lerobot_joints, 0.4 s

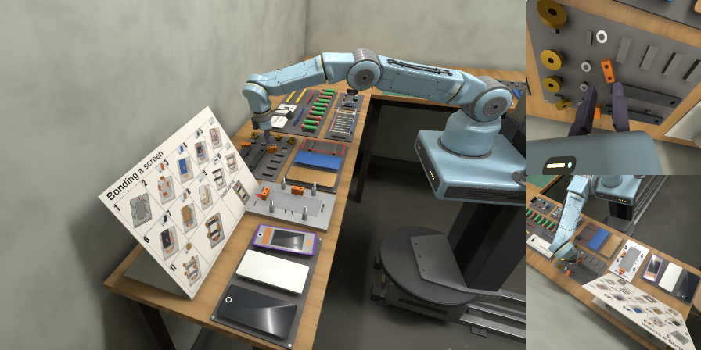R joints -9 71 -10 38 -23 98 -42, 739 63 61, -16 -5 -98, -27 96 -1, 24. Torso joints 530. Base. Camera 582 1012 619, 15 -79 -60, -99 -17 -3
{"j1.pos": -8.7, "j2.pos": 70.5, "j3.pos": -9.7, "j4.pos": 38.2, "j5.pos": -22.9, "j6.pos": 97.7, "j7.pos": -42.5, "grip.pos": 33, "t1.pos": 529.8, "forward.pos": 0.0, "left.pos": 0.0, "turn_left.pos": 0.0}

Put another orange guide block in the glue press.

{"j1.pos": -8.8, "j2.pos": 70.6, "j3.pos": -9.6, "j4.pos": 38.3, "j5.pos": -22.9, "j6.pos": 97.4, "j7.pos": -42.5, "grip.pos": 33, "t1.pos": 529.8, "forward.pos": 0.0, "left.pos": 0.0, "turn_left.pos": 0.0}
